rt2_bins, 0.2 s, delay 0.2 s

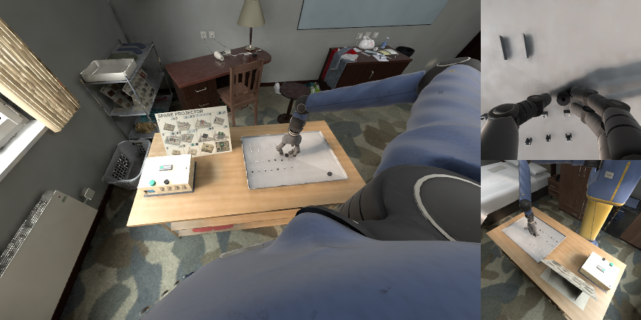R 594 -599 831, 0 0 -100, -46 -89 0, 33, tips 0 -29 176, 15 27 178, -15 27 178. Base. Head -26 53. Camera 123 -42 1645, 54 -26 -80, -43 -90 0

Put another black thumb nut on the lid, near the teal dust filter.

0 128 128 128 128 128 128 199 128 128 128 128 128 128 128 128 128 128 128 128 128 128
